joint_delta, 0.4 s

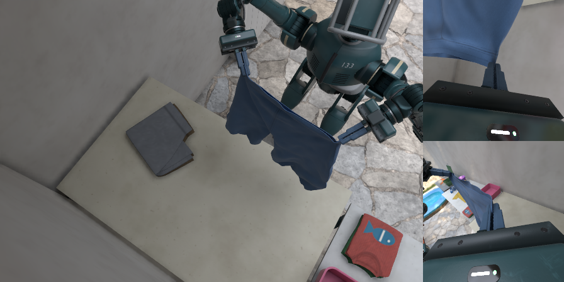R joints 147 37 -114 65 -25 57 -27, 543 -140 614, 55 76 -35, 81 -59 0, 3. L joints 124 40 -62 73 -92 83 -166, 543 211 612, 80 -40 -45, 45 89 1, 3. Torso joints 339. Base. Camera 1043 190 1498, -27 -27 -92, -65 76 -4

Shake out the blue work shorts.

R507548492598473450521497 L468547504594497486542499
